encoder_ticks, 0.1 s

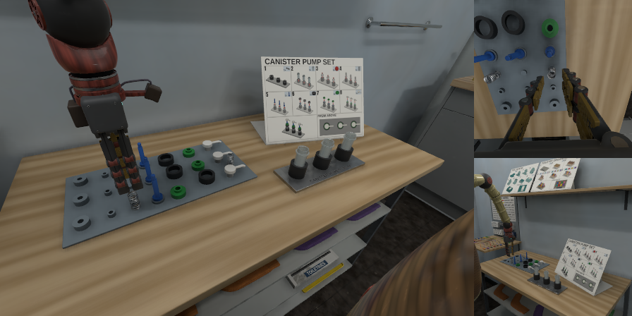R joints -30 37 38 78 -1 27 -70, 543 292 101, 0 -1 -100, -98 -19 0, 35. Torso joints 409. Base. Camera 156 201 397, 76 -29 -57, -32 -95 6
1709,2474,2479,2937,2032,2350,1254,35,409,0,0,2048

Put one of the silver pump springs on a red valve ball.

1708,2492,2482,2924,2042,2338,1246,35,409,0,0,2048
